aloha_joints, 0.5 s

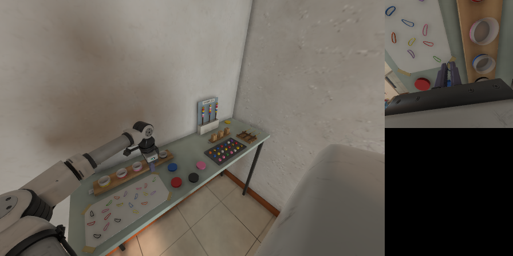R joints -30 97 87 100 82 92 22, 720 -180 49, -1 0 -100, 100 -3 -1, 9. Torso joints 537. Base. Camera 241 -56 551, 67 -54 -51, -62 -78 0
[-0.521, 1.690, 1.525, 1.742, 1.438, 1.599, 0.379, 0.08, 0.537, 0.000, 0.000, 0.000]

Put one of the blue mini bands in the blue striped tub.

[-0.338, 1.694, 1.553, 1.371, 1.456, 1.618, 0.498, 0.05, 0.537, 0.000, 0.000, 0.000]
